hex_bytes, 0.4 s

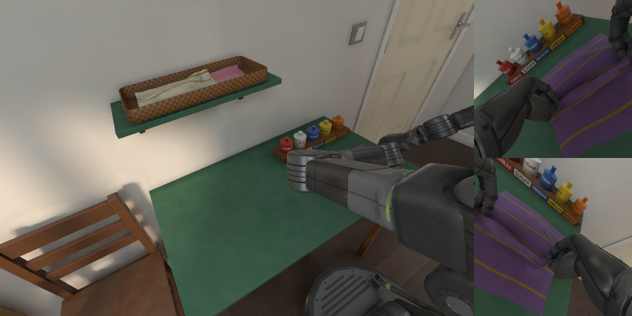R 554 648 670, -5 100 -3, -52 0 85, 0, tips 18 49 120, 24 58 125, 6 51 122, -10 43 56, -22 42 51. L 384 649 585, 5 100 2, 39 0 -92, 0, tips 17 -46 121, 23 -58 125, 5 -52 123, -10 -43 56, -22 -42 51. Base. Camera 1416, -7 66 75, 100 10 0

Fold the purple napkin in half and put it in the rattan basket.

8147CB7948057E981FFFF80280C8017F57E87FE8008008008008008008008008007FC83078E7D77FD81FFFF800800800800800800800800800800800800800800800800800800
